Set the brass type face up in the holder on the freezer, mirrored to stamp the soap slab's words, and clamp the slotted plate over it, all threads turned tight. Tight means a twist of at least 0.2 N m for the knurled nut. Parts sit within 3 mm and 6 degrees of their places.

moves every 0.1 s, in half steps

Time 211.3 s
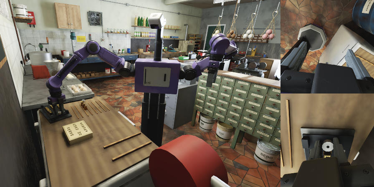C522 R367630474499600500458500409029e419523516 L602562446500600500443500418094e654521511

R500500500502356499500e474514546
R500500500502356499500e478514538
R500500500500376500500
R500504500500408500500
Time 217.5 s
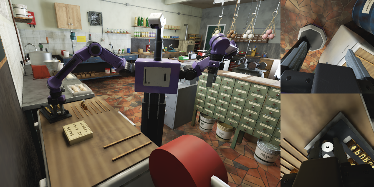C522 R367631475499600501404499471030e426523504 L602562446500600500443500418094e654520511

R501500502502354499500
R500500500502356499500
R500500500502356499500
R500500500502356499500
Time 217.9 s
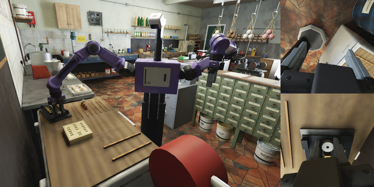C522 R367631475499600501456501410030e421523512 L602562446500600500443500418094e654521511

R500500500502356499500
R500500500500356497500
R500500500502360499500
R500500500500388500500
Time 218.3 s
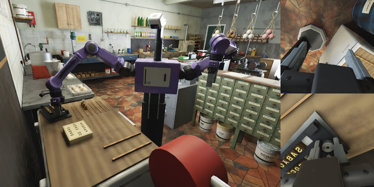C522 R367631475499600501534501406030e416525521 L602562446500600500443500418094e654521511

R500500500500424500500
R502500499500460500500
hold
R502500499500494500500
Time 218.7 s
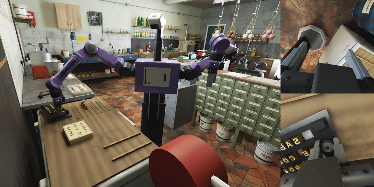C522 R367631474499600501556501417030e414527525 L602562446500600500443500418094e654521511

R500500500500500500470
hold
hold
R500498500500500500500
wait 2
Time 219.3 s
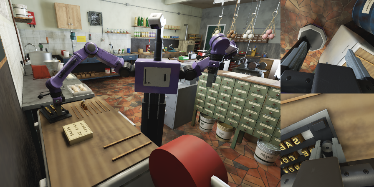C522 R367631474499600501556501417025e414527525 L602562446500600500443500418094e654521511

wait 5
R500496500500526500500
R500496500498554501500
R501496502498592501500
R501496502498618501500
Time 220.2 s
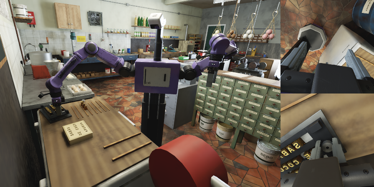C522 R367631474499600500535501406025e415526522 L602562446500600500443500418094e654521511

R501496502498636501500
R500496503500644500500e535484440
R500496503500646500500
R500496503500646500500
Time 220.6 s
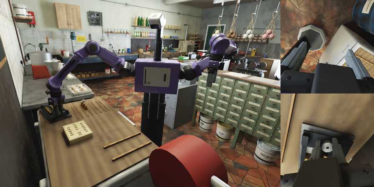C522 R367631474500600500459500409024e420523514 L602562446500600500443500418094e654521511

R500498503501644502500
R500496503501644502500
R500496503500644503500
R500496503500644503500
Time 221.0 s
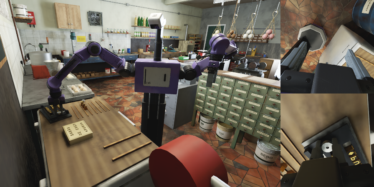C522 R367631474500600500409500458024e425523506 L602562446500600500443500418094e654521511

R500496503500646503500
R500496503500646503500
R500496503500646503500
R501496504500644503500e530514453
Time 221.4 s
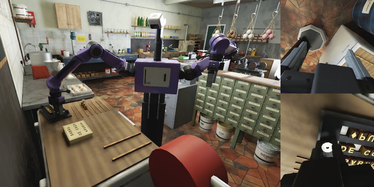C522 R367631474500600500411500546024e429524499 L602562446500600500443500418094e654521511

R502496503500644503500
R502496503500644503500
R502496503500646503500
R502496503501646502500
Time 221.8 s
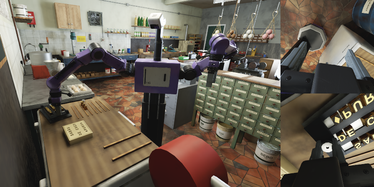C522 R367631474499600500473500596024e434527492 L602562446500600500443500418094e654520511

R501496502500646500500
R501496502498644501500e522520469
R501496502498644501500
R501496502500644503500
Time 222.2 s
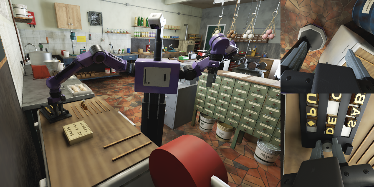C522 R367631474500600500551500586024e437530487 L602562446500600500443500418094e654520511

R501496502500646503500
R501496502500640503500
R501496502500612503500e514514482
R501496502500578503510
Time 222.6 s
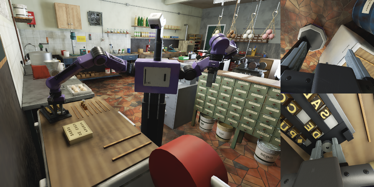C522 R367631474500600501597500526024e439532484 L602562446500600500443500418094e654520511

R501496502500542503505
hold
hold
R500500500500496500500
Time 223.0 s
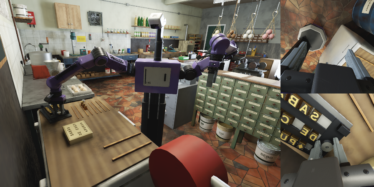C522 R368630475499600501600501507029e440533483 L602562446500600500443500418094e654520511

R499500498500474500500
R500500500500446500500
R500500500502410499500
R501500502502382499500e489490513
